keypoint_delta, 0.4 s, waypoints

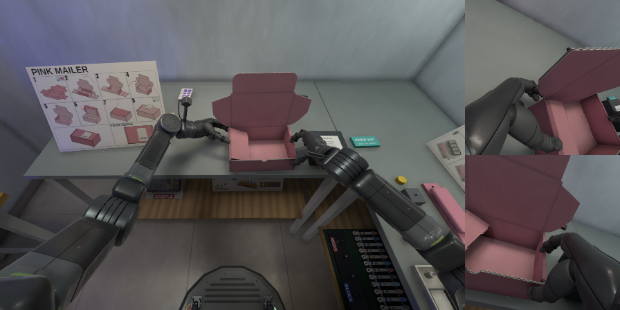R 211 524 422, -29 91 31, 16 -27 95, 72, tips 15 6 125, 23 89 126, 7 97 124, -10 40 66, -22 39 60. L -16 535 512, 90 38 -23, -10 -32 -94, 81, tips 18 6 124, 24 -90 126, 6 -91 125, -10 -40 66, -22 -39 59. Base. Head 0 50. Camera 1378, 0 79 61, 100 0 0

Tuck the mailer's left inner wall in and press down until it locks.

R498508502502494518498506482t500513500i500493500m499491501r500500498l501500498 L502504497502506520498494476t497480501i500510500m500509499r500500497l501500498 B500500501 E499500
